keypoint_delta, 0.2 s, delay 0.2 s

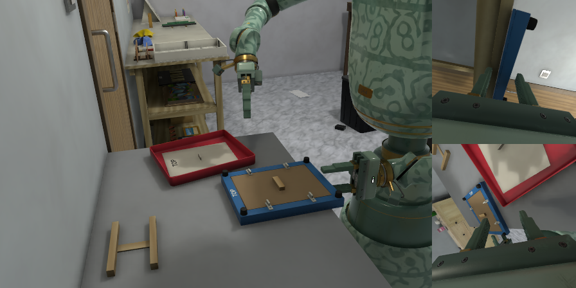R 63 382 998, -4 79 -62, 5 62 79, 59. L 237 495 797, -99 0 -12, 0 -100 0, 46. Base. Camera 506, -3 43 90, 100 6 0

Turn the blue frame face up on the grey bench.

R500500500 L485501509504539477504461478
